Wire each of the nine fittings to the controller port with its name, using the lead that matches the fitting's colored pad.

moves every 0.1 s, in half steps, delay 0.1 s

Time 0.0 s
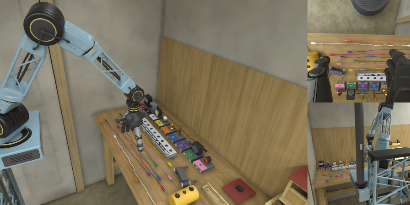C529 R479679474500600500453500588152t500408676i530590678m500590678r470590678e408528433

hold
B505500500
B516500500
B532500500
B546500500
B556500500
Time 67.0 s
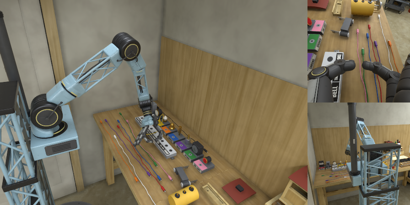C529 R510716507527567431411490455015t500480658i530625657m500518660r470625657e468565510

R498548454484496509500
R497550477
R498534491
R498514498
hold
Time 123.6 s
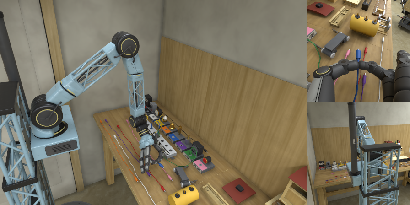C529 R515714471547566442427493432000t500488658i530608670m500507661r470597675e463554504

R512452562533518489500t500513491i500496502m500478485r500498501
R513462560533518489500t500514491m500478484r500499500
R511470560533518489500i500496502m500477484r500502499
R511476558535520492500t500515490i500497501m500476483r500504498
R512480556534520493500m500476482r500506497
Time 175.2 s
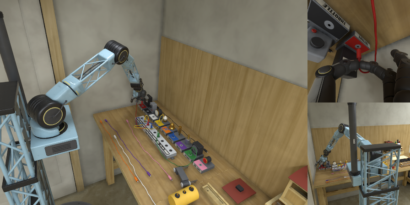C529 R481721666515583553403500526000t500491659i530594676m500510661r470594677e447582549

R506514512
R504510509
R502512509
R502510509
R502512502t500514490i500501500m500477484r500501499
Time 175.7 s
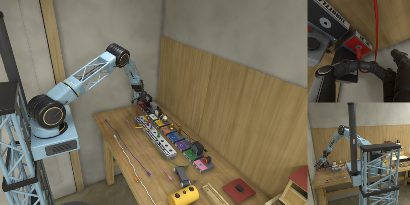C529 R482724668514583553403500526000t500491659i530594676m500510661r470593677e448586551

R500512498t500516488m500474481
R500512498t500518486m500471478
Rt500520484m500468474
Rt500522482m500465471
R500508498t500524480m500462467
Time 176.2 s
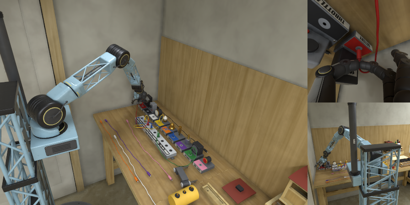C529 R482725668515583554403500526000t500492659i530595676m500510661r470594676e448587551

hold
hold
hold
hold
hold
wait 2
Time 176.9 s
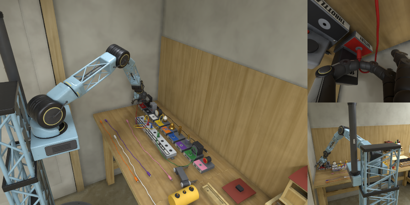C529 R483725668515583554403500526000t500492659i530595676m500510661r470594676e448587551

hold
R502506498487506505500
R502504498473510508500
R502504500465512510500e484530527
R502504500465512510500
R502510502476508507500
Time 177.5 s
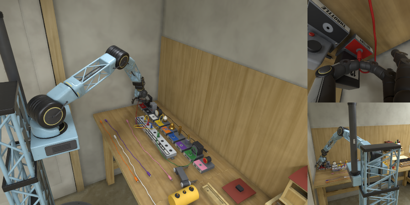C529 R483725667512593535406500533000t500492659i530595676m500509661r470594676e446591555

R502518502
R502528500498500502500
R502534500
R502534500
R500524502m500463468
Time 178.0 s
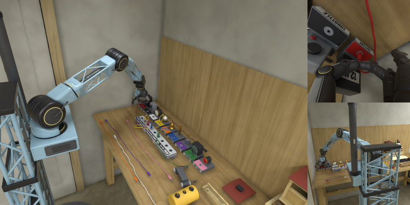C529 R483727667512594532406500535000t500492658i530595676m500510660r470594676e445594556

R500514502
R500504502
R500496502
R500492502
R502492502
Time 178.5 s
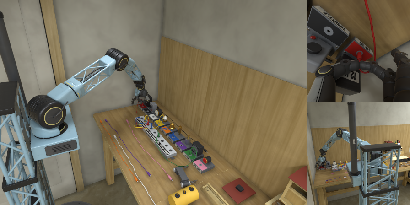C529 R483726667512594531406500535000t500492659i530595676m500509661r470593677e445593556

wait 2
R502498502t500521483i500503499m500466472r500503499
Rt500509491i500514492m500481485r500516492
Rt500493498i500524485m500501496r500525486
R500494500t500488500i500521486m500509499r500528483
R497474497t500486501i500514490m500510500r500529481
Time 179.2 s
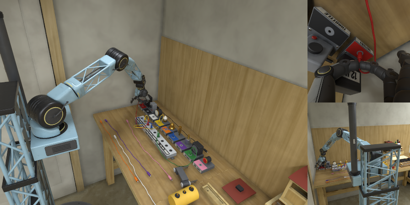C529 R484726666512594531406501535000t500489657i530615664m500512659r470599675e445593556

R493450496t500487501i500509493m500509501r500529479
R491424496t500490501m500504501r500528478
R487410495t500496500i500504497m500501500r500525479
R484396496t500501500m500499500r500524478
R483394494501504504500t500503500r500523479
